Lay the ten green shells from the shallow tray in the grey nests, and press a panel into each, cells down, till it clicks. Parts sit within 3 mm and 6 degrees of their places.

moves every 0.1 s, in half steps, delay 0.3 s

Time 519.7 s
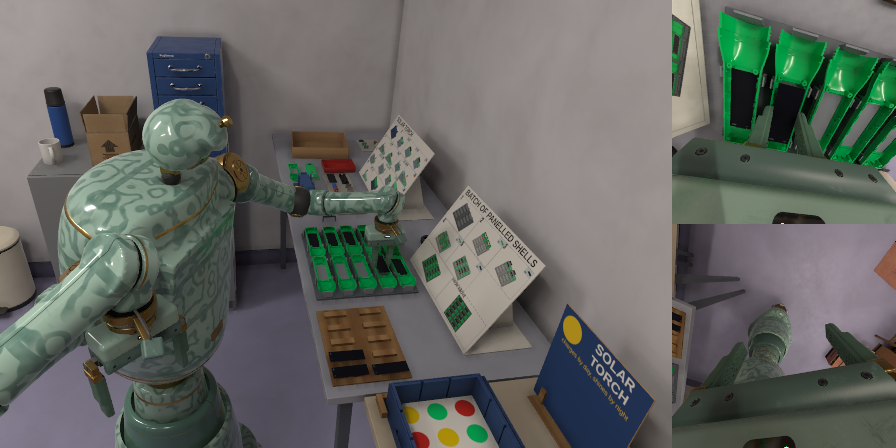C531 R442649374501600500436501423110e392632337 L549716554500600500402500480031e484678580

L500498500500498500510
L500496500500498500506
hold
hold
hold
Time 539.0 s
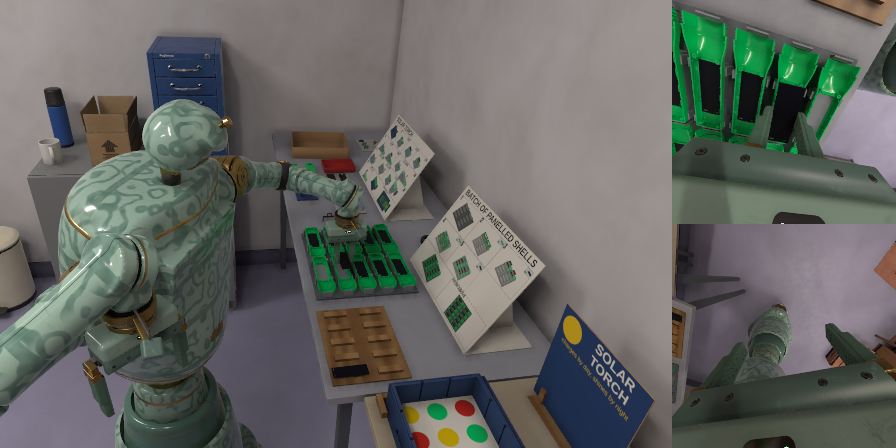C531 R442649374501600500436501423110e392632337 L520709547500600500402500479031e469665597

hold
hold
L498512501
L499524503498500501500
L499526503
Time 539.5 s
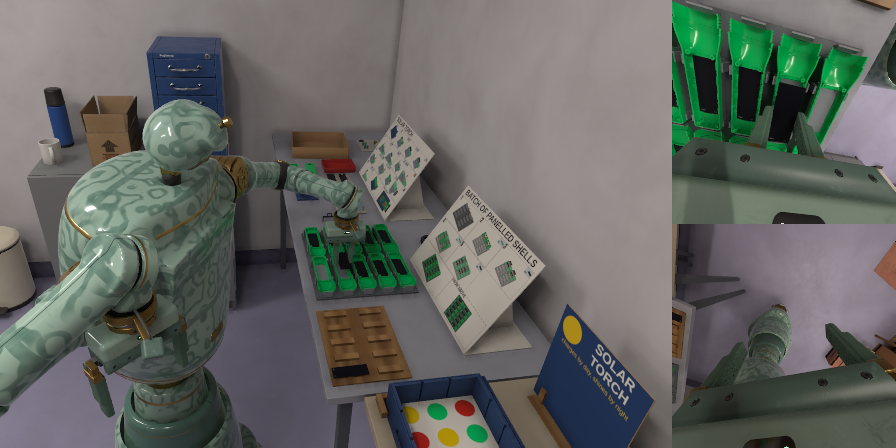C531 R442649374501600500436501423110e392632337 L519711548500600501402500481031e468665598

L501518502
L500510500
L500506500
hold
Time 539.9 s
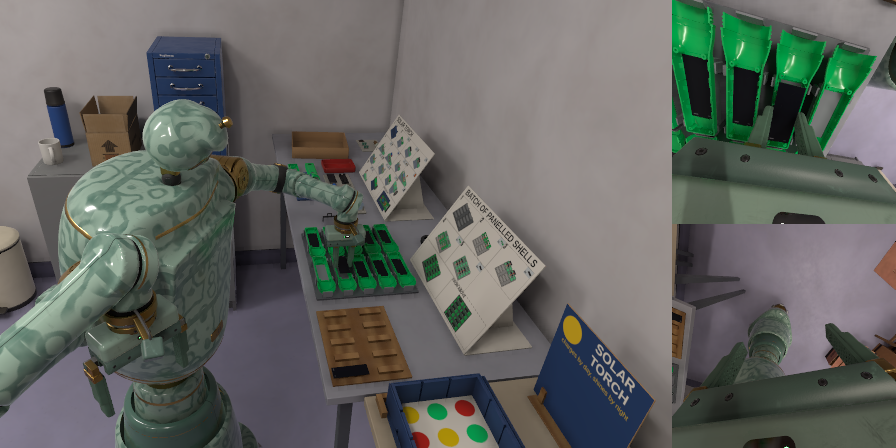C531 R442649374501600500436501423110e392632337 L519715549500600500402500481031e466667597

hold
L500496500500498500510
L500494500500498500506
hold
hold
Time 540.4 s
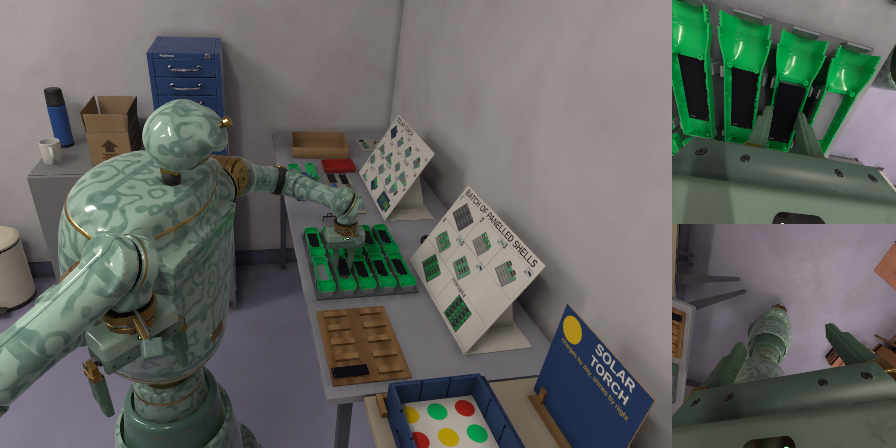C531 R442649374501600500436501423110e392632337 L519716549500600500402500481031e466669597

hold
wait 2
L499500498500502500463
L498500496
L498508496
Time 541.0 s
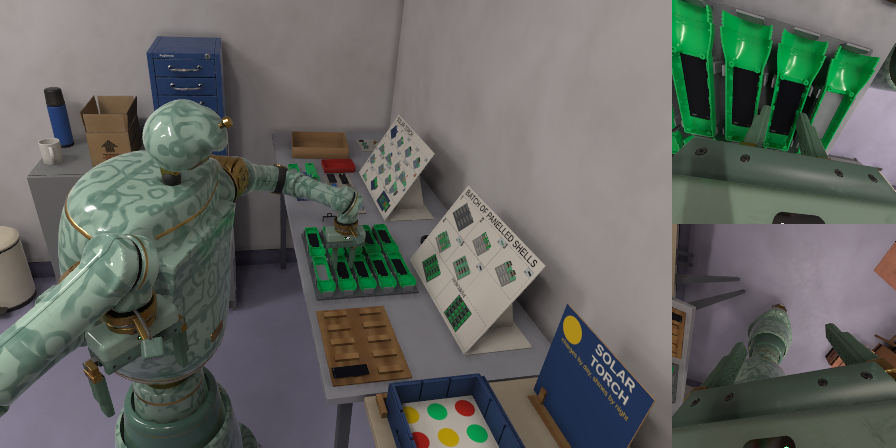C531 R442649374501600500436501423110e392632337 L519715549500600500402500481037e466668597

L497516499
L498522501
L500520500e492522490
L500518500
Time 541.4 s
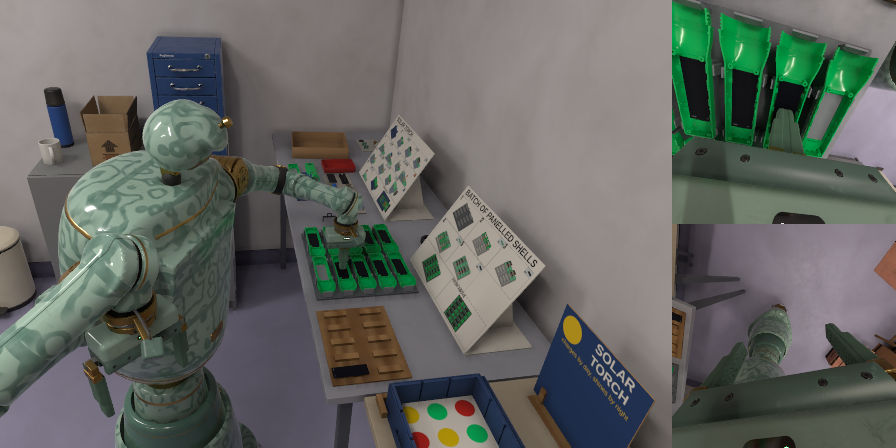C531 R442649374501600500436501423110e392632337 L519716548500600500402500481000e466669597

L500522500
hold
L500516500
L500490500
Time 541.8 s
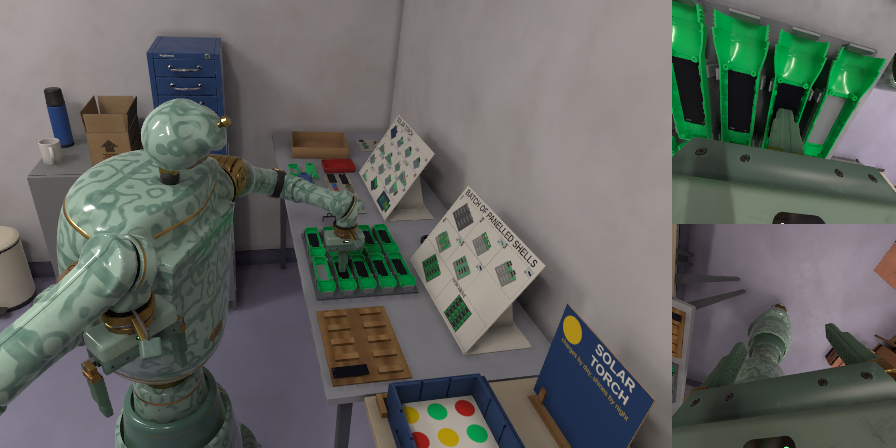C531 R441648374501600500436501423110e391632337 L519718548500600500402500481000e465671596

L500466500
L500464500
L497480499
hold
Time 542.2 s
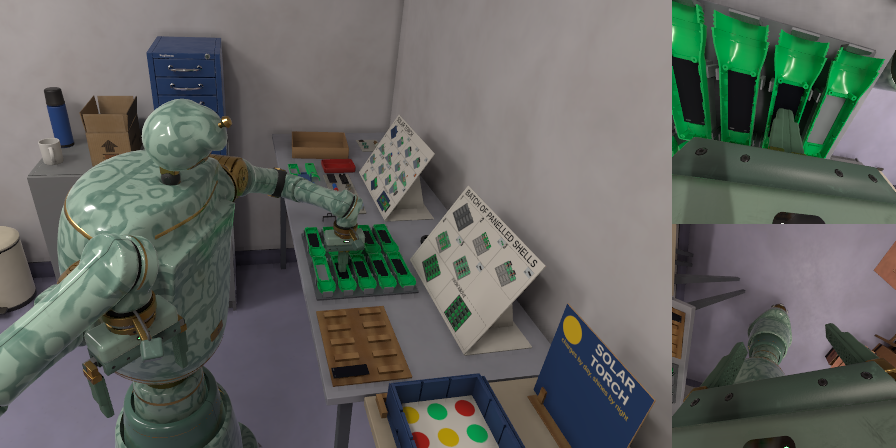C531 R442649374501600500436501423110e391632337 L519717548500600500402500481000e466670596

hold
L500490500500500500540
L498478496502498499500
L500472478502490499500
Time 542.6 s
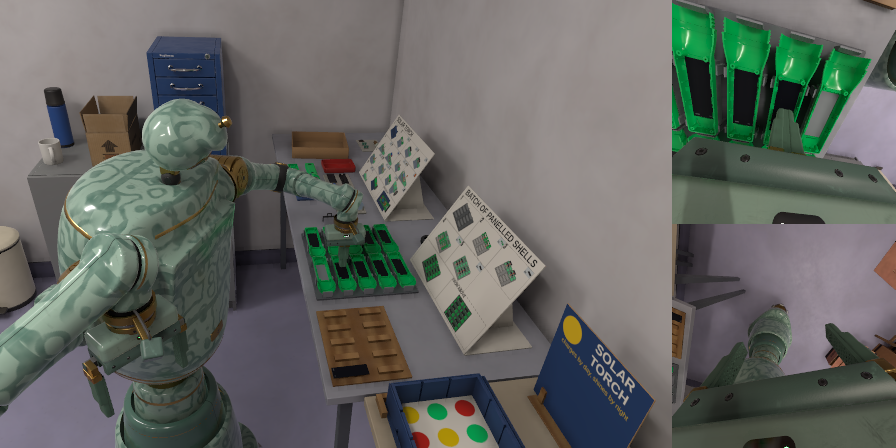C531 R442649374501600500436501423110e392632337 L519713548500600500402500481000e467666597

L503476455500478500500
L505486429497466499500e551520466
L502492408497456499500e561532450
L502496386500448500500e578532432
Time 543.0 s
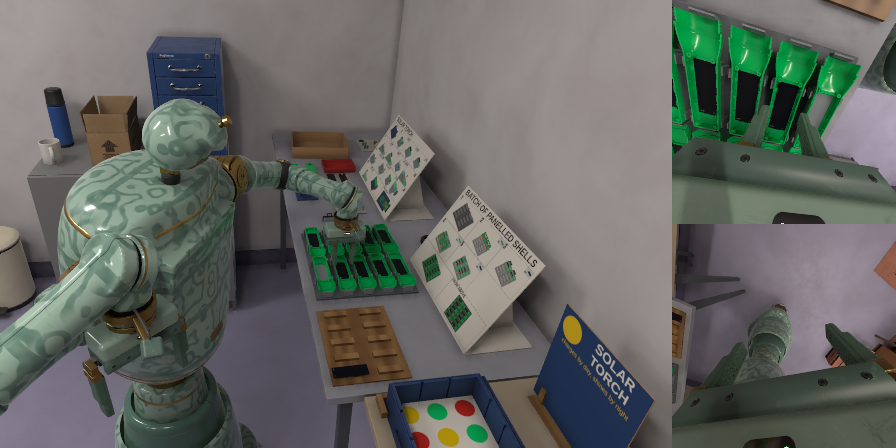C531 R442648374501600500436501423110e392632337 L519709545500600501403500476040e469664597

L505498372500440500500e587524418
L506500365497436499500e587516409
L504500366497436499500e583510402
L502498367497436499500e576504396
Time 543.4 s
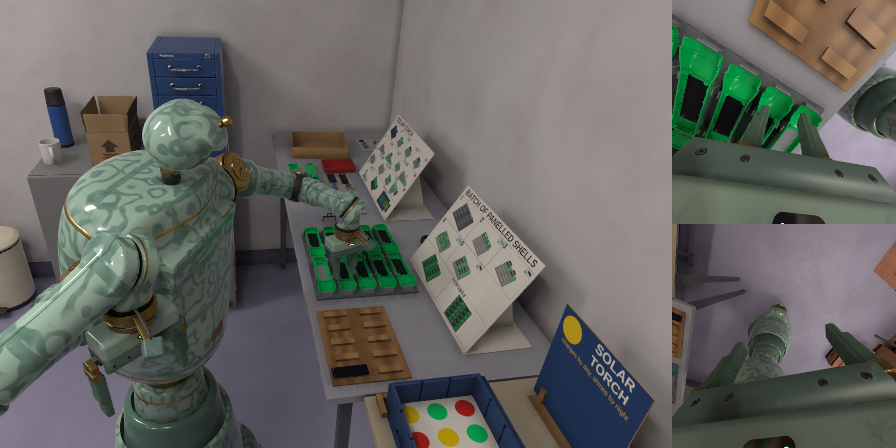C531 R442648374501600500436501423110e392632337 L520708525500600501416500446040e482669588

L503498364497436499500e566498390
L503498364497436499500e558494385
L503500364498434501500e547490380
L503500364496434500500e536490379
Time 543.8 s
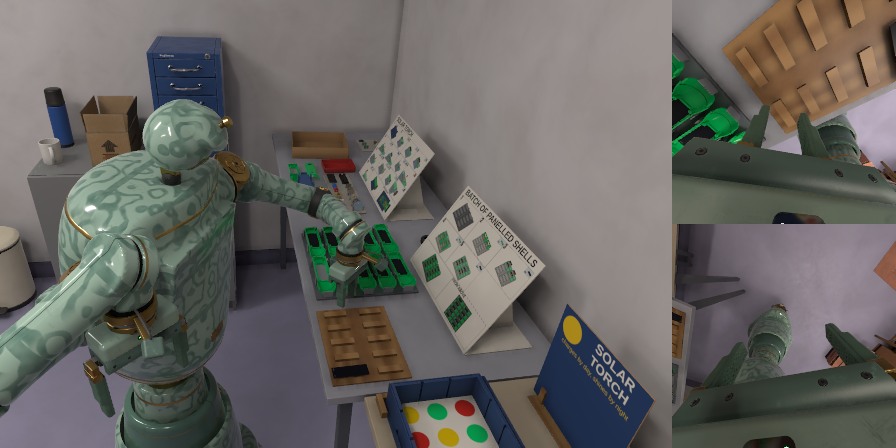C531 R442649374501600500436501423110e392632337 L521708497500600501448501414040e500671567

L503500368496438500500e521490380
L500508387497446499500e509496397
L499516411497458499500
L500524444496472500500
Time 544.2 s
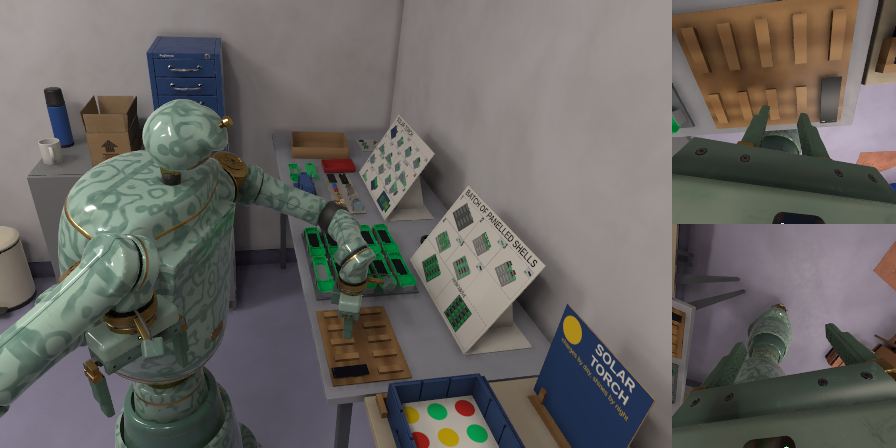C531 R442649374501600500436501423110e392632337 L521708469500600501492501400040e510668542

L501524471496484500500
L501520491
L499510498
L500504500
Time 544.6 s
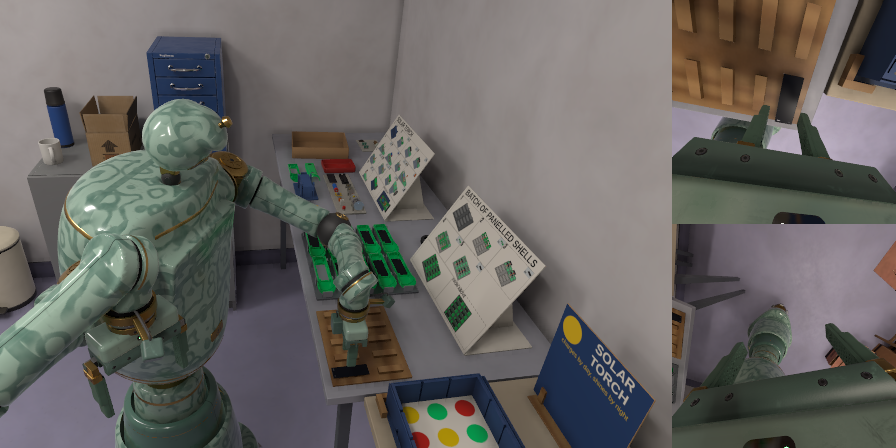C531 R442649374501600500436501423110e392632337 L522711453500600501518501402040e511668524

hold
hold
hold
L503512501
